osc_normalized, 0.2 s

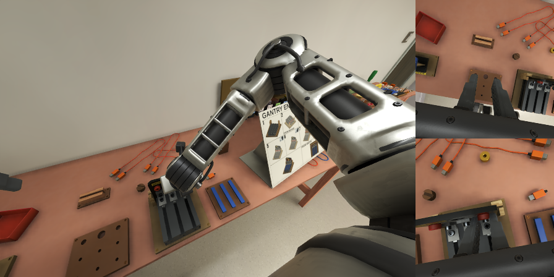R 401 -61 112, 50 0 -87, 0 -100 0, 17. L 387 250 310, 38 0 -92, 0 -100 0, 25. Base. Camera 117 -35 535, 70 -31 -64, -41 -91 0

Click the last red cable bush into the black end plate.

[-0.032, 0.000, -0.001, 0.000, 0.000, 0.000, 0.99, 0.000, 0.000, 0.000, 0.000, 0.000, 0.000, 0.55, 0.000, 0.000, 0.000]
